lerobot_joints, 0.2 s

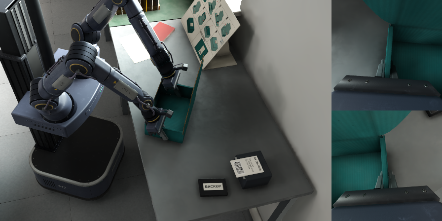R joints -21 41 -15 103 -47 18 49, 559 -138 772, 45 1 -89, 1 -100 0, 9. L joints -27 43 -19 104 -44 17 52, 553 122 771, 46 1 -89, 2 -100 0, 9. Torso joints 389. Base. Camera 747 -1005 2037, -14 62 -78, 96 27 4
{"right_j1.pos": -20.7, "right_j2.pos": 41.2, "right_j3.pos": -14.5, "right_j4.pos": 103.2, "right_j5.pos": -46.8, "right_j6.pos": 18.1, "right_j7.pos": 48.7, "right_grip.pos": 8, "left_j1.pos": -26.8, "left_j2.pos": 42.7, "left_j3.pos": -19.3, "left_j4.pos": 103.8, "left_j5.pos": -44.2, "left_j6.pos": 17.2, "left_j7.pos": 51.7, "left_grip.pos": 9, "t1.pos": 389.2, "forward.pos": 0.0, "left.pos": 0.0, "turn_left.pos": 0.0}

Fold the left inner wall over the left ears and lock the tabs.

{"right_j1.pos": -20.5, "right_j2.pos": 40.9, "right_j3.pos": -14.2, "right_j4.pos": 103.1, "right_j5.pos": -46.6, "right_j6.pos": 18.4, "right_j7.pos": 48.4, "right_grip.pos": 6, "left_j1.pos": -26.8, "left_j2.pos": 42.4, "left_j3.pos": -19.2, "left_j4.pos": 103.7, "left_j5.pos": -44.1, "left_j6.pos": 17.5, "left_j7.pos": 51.5, "left_grip.pos": 7, "t1.pos": 387.2, "forward.pos": -0.2, "left.pos": -0.1, "turn_left.pos": 0.0}
